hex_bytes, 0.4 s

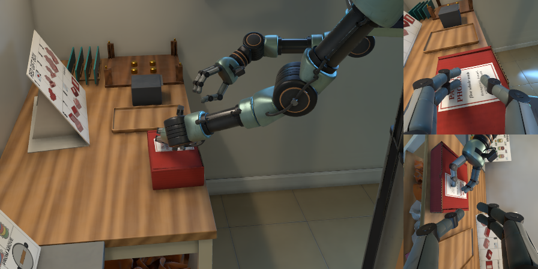R 1 653 1387, -71 45 -54, -49 -87 -8, 21, tips 0 -20 146, 12 19 147, -12 18 146. L -78 751 1278, -9 57 81, 98 19 -2, 34, tips 0 26 145, 12 -25 146, -12 -25 147. Base. Camera 834, 0 50 87, 100 0 0

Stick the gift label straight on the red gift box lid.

7FD80180580A8027FED4580080080080080080080080080087D82D7AC7C680D825BAC800800800800800800800800800800800800
